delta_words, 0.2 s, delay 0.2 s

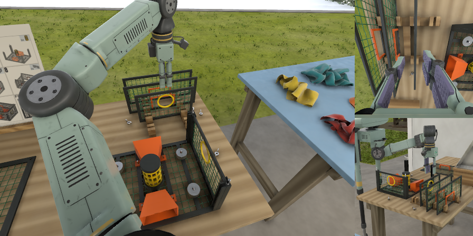R -49 338 561, -2 100 4, 26 4 -96, 36. Base. Head -24 44. Camera 549, 0 69 72, 100 0 0

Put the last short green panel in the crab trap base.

R right 1 down 10 tipaway 1 B500500500 E499500
